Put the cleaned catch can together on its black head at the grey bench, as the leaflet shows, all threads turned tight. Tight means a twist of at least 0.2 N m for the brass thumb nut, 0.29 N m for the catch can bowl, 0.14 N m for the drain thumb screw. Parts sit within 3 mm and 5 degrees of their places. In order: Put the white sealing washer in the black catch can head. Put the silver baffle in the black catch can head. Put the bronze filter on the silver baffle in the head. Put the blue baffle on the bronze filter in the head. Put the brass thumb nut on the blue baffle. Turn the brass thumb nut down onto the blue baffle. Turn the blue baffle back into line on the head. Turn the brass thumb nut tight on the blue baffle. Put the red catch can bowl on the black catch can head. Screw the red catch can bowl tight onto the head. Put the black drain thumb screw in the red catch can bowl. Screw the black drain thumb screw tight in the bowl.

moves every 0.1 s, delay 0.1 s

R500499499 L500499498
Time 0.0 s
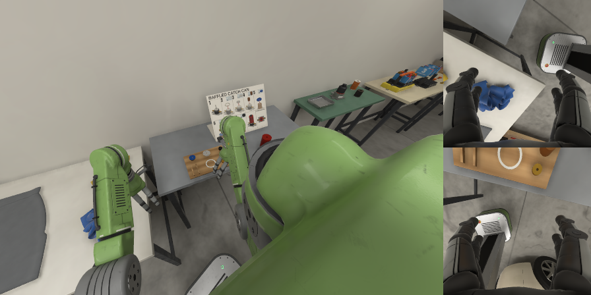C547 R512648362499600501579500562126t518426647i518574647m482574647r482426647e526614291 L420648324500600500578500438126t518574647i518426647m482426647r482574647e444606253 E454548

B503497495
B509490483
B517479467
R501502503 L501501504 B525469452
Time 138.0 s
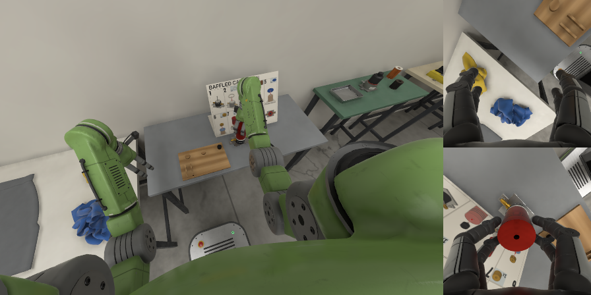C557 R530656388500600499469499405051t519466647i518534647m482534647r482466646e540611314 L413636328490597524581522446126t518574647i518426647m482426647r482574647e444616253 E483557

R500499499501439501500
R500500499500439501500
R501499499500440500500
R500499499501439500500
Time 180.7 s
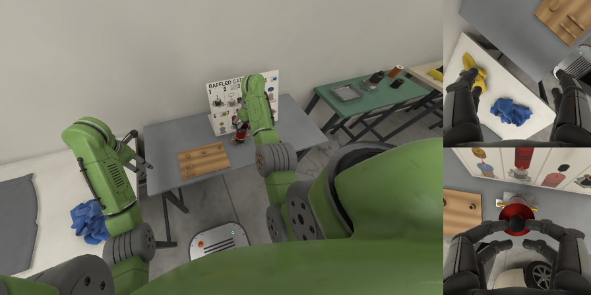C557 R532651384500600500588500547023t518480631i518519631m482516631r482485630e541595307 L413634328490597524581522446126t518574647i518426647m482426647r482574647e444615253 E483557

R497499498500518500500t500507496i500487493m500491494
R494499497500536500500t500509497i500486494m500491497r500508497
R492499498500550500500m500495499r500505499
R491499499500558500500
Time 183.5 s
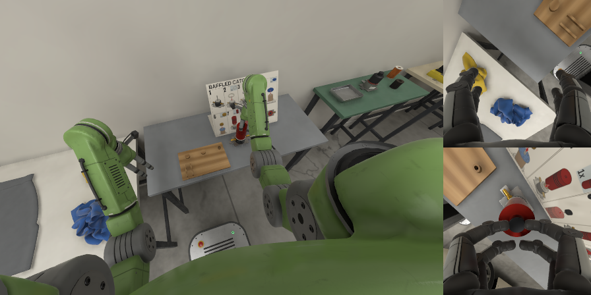C557 R534652387500600500534500594020t518482630i518518631m482510628r482490628e541618315 L413635328490597524581522446126t518574647i518426647m482426647r482574647e444616253 E483557

Rt500499500i500501500m500502500r500498500
Rt500498500i500502500m500503500r500497500
Rt500497500i500502500m500504500r500497500
Rt500495500i500505500m500508501r500492501
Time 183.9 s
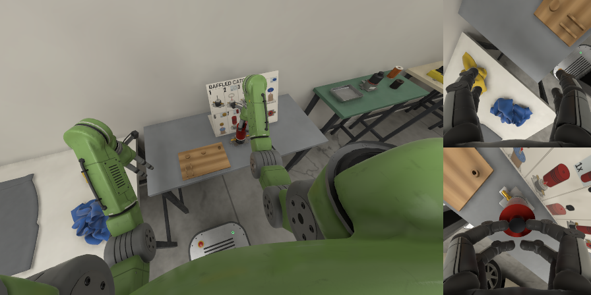C557 R534652386500600500537500593024t518480631i518520631m482512628r482488628e541618315 L413635328490597524581522446126t518574647i518426647m482426647r482574647e444616253 E483557

Rt500497500m500508502r500491502
Rt500499500i500502500m500507502r500492502
Ri500499500
Ri500498499
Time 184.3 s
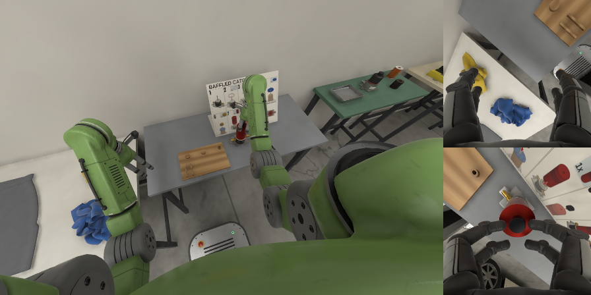C557 R534652386500600500537500593031t518477631i518524631m482520630r482480630e541618315 L413635328490597524581522446126t518574647i518426647m482426647r482574647e444616253 E483557

Rm500502501r500498501
R500499499500497500500
R501499501500482500500
R501499504500465500500
R501499506500452500500
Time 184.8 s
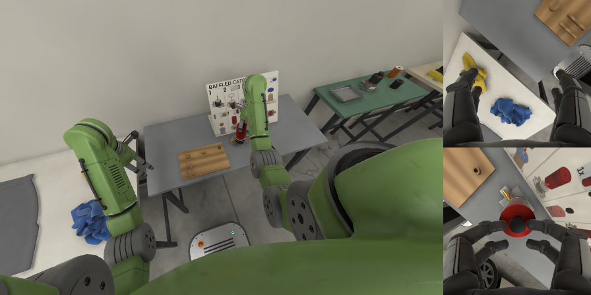C557 R534652387500600500527500596029t518477631i518522630m482522631r482478631e541617315 L413635328490597524581522446126t518574647i518426647m482426647r482574647e444616253 E483557

R500499507501445500500
R498499507501443500500
R496499507500442500500
R494499505500442500500
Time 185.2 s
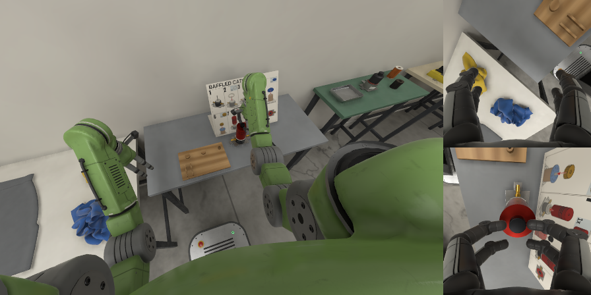C557 R534652390500600500453500588029t518477631i518522630m482523631r482477631e541614317 L413635328490597524581522446126t518574647i518426647m482426647r482574647e444616253 E483557

R492499504501442500500
R492499502501442500500
R491499500500442500500
R491499498500442500500
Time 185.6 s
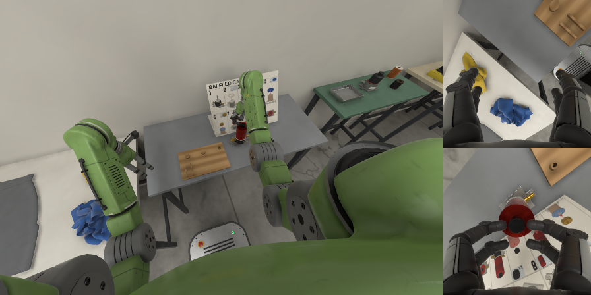C557 R531652392500600500402500521029t518477631i518522630m482523631r482477631e540610318 L413635328490597524581522446126t518574647i518426647m482426647r482574647e444616253 E483557

R492499496501442500500
R493499495501442500500
R493499493500442500500
R494499492500442500500
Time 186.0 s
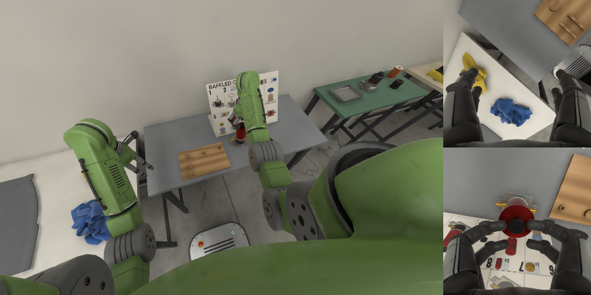C557 R527652392500600500420500440029t518477631i518522630m482523631r482477631e539607317 L413635328490597524581522446126t518574647i518426647m482426647r482574647e444616253 E483557

R496500491500442500500
R498499490501442500500
R500499490501443500500t500503500i500497500m500497500r500503500
R502499491500448500500t500505500i500495500m500495500r500505500
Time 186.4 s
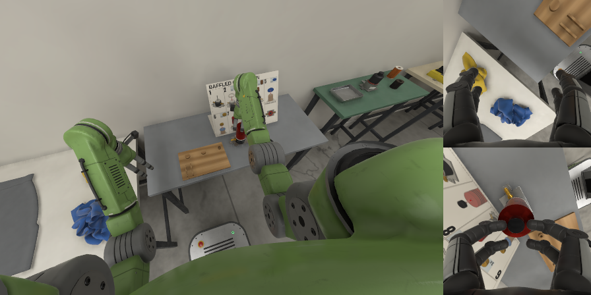C557 R525652388500600500493500400029t518477631i518522630m482523631r482477631e538604313 L413635328490597524581522446126t518574647i518426647m482426647r482574647e444616253 E483557

R503499493500456499500t500505500m500495500r500505500
R502499495500473500500t500499500i500495500m500495500r500505500
Rt500499499i500499500m500499499r500501499
Rt500502498i500495498m500495498r500504498
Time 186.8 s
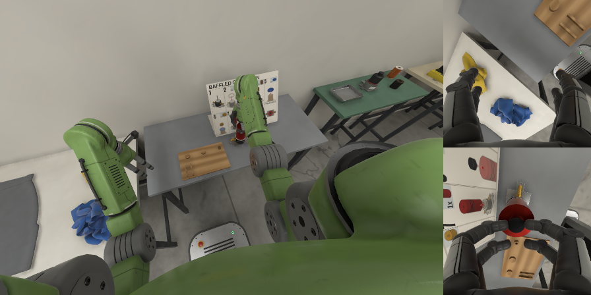C557 R526652386500600500552500415022t518480631i518518631m482518631r482482631e539602310 L413635328490597524581522446126t518574647i518426647m482426647r482574647e444616253 E483557

Rt500507496i500491495m500492495r500508495
R500500500500503500500t500510495i500486492m500486492r500514492
R499499502500517500500t500515492i500479487m500481488r500519488
R498499504500533500500t500517490i500475483m500482488r500518488
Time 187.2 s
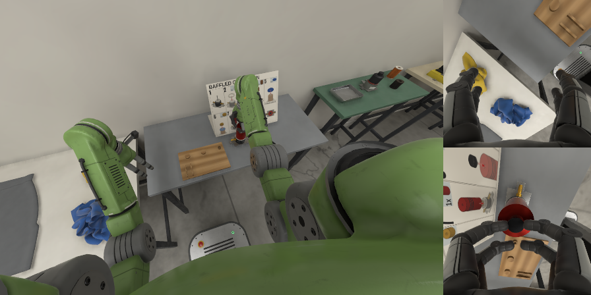C557 R526652386500600500552500415020t518481630i518517630m482510626r482490626e539602310 L413635328490597524581522446126t518574647i518426647m482426647r482574647e444616253 E483557

R498499506500545500500t500520489i500473482m500484491r500516491
R499499507500550500500t501520489i500471481m500484491r500516491
R501499507500551500500
R502500506500552500500m500483488r500516489
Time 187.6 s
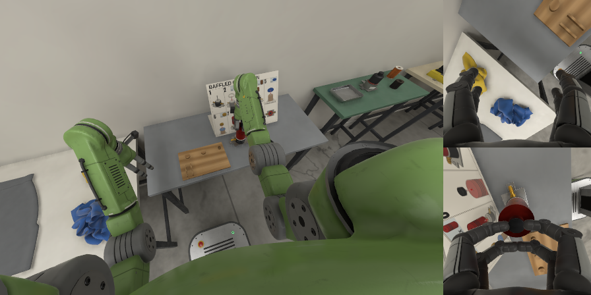C557 R525652388500600500495500400019t518482630i518517630m482506625r482494625e538604314 L413635328490597524581522446126t518574647i518426647m482426647r482574647e444616253 E483557

R505500506500552500500
R506500505500552500500
R507501503500552500500
R508501502500552500500
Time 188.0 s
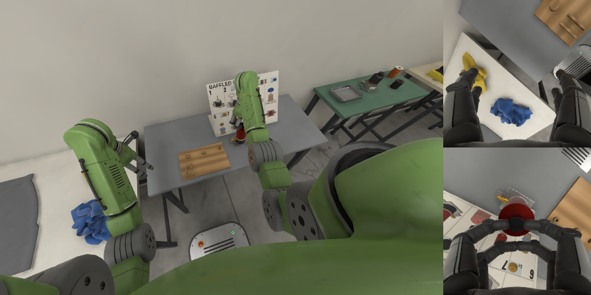C557 R527652392500600500427500431019t520482631i518517631m482506626r482494626e539607317 L413635328490597524581522446126t518574647i518426647m482426647r482574647e445616253 E483557

R509501501500552500500
R509501499500552500500
R509501498500548500500
R508501497500543500500
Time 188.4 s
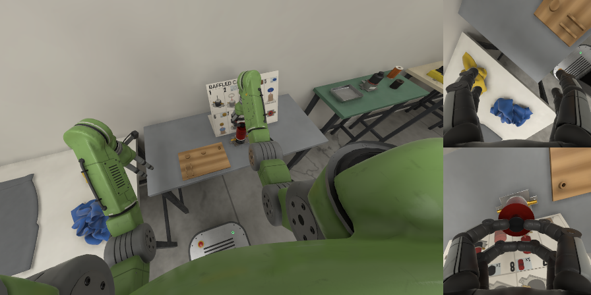C557 R530652393500600500400500501019t520482631i518517631m482506626r482494626e540610319 L413635328490597524581522446126t518574647i518426647m482426647r482574647e444616253 E483557

R506501496500536500500i501470479
R505501496500530500500
R504501495499527500500
R504501495499527500500
